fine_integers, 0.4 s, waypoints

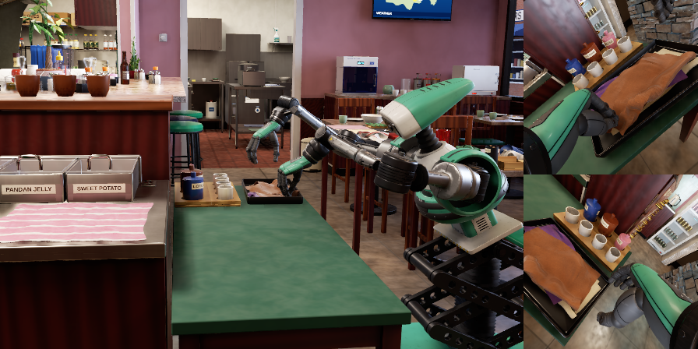R 664 -275 95, -5 7 -100, 97 24 -3, 62, tips 15 8 125, 21 85 125, 4 85 125, -12 86 121, -28 87 109. L 621 -30 24, 4 -13 -99, -98 19 -6, 0, tips 16 -45 125, 23 -51 126, 7 -46 125, -12 -47 121, -28 -49 109. Base. Camera 963 1824 432, -13 -97 -18, -99 13 2
66358,-27524,9484,-18849,-24132,-326,6190,1490,838,12457,2087,8524,12543,405,8532,12496,-1240,8574,12147,-2750,8739,10909,62134,-3010,2391,19539,-23889,1901,0,1648,-4529,12459,2257,-5126,12600,733,-4633,12515,-1229,-4693,12146,-2763,-4887,10919,0,0,0

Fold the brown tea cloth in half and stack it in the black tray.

66341,-27483,9476,-18848,-24131,-326,6198,1499,795,12436,2085,8458,12543,407,8548,12499,-1237,8593,12148,-2752,8703,10906,62075,-3182,4050,20439,-23323,1285,0,1652,-4476,12160,2109,-5427,12500,490,-5533,12465,-1328,-6155,12295,-2862,-6100,11018,1,52,4
